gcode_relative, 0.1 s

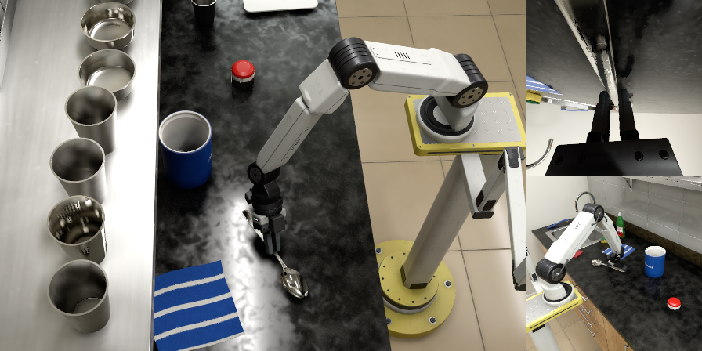R 522 237 23, -11 61 -78, -87 -44 -23, 10. Camera 639 956 1476, -6 -53 -84, -100 6 4

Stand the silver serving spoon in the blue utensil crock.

G91 G1 X0.2 Y0.2 Z1.8 A0.0 B0.0 C0.0 S1.3
